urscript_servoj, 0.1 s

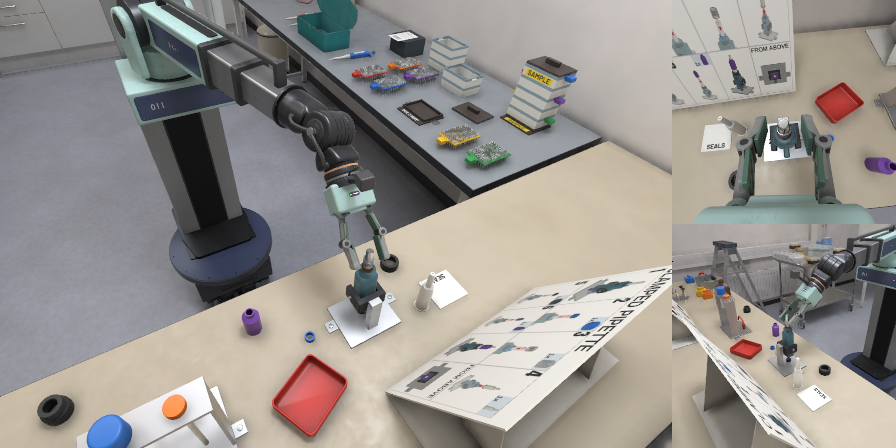R joints -15 88 83 98 -22 -42 -151, 842 150 184, 76 -6 -65, -7 -100 0, 44. Torso joints 649. Base. Camera 1156 -105 681, -59 35 -72, 49 87 3
servoj([-0.2566, 1.5284, 0.083, 0.098, -0.3775, -0.7306, -2.6373])
rq_move(139)
set_torso([0.649])
set_base([0.000, 0.000, 0.0000])

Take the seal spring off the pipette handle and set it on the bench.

rq_move(242)
set_base([0.000, 0.000, 0.0001])
